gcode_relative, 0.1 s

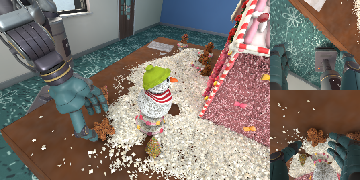R 449 -830 851, 32 -1 -95, 7 100 1, 109, tips 0 -70 232, 37 68 235, 0 68 235, -37 67 234. L 715 266 1084, 0 0 -100, 0 -100 0, 202, tips 0 120 232, 37 -117 234, 0 -117 234, -37 -117 234. Camera 529 -1197 1307, 17 76 -62, 98 -17 6

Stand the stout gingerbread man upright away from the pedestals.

T1 G91 G1 X-1.5 Y-0.7 Z-0.3 A-0.2 B-0.2 C4.0 S110.1
